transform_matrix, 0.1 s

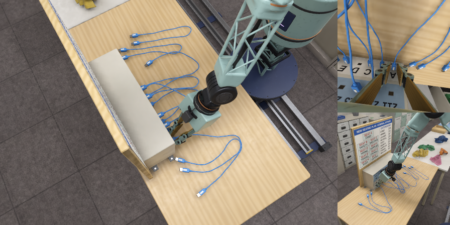R 883 244 68, 49 0 -87, 0 100 0, 26. Camera 1017 463 1093, -15 -30 -94, -86 51 -2
matrix: -0.869 -0.002 0.495 0.883 -0.003 1.000 -0.001 0.244 -0.495 -0.002 -0.869 0.068; gripper: 0.026

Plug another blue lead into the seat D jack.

matrix: -0.868 -0.002 0.496 0.881 -0.003 1.000 -0.002 0.245 -0.496 -0.003 -0.868 0.070
